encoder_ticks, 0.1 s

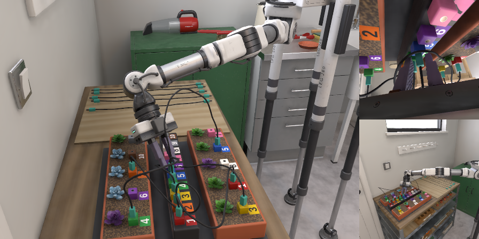R joints -40 98 117 43 104 89 72, 851 388 98, -17 63 -76, -96 -27 0, 22. Torso joints 677. Base. Camera 1076 1047 609, -32 -81 -48, -93 37 -1
1592,3159,3380,2538,3228,3066,2863,22,677,0,0,2048

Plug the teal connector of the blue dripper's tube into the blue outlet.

1593,3158,3381,2537,3227,3066,2864,24,677,0,0,2048
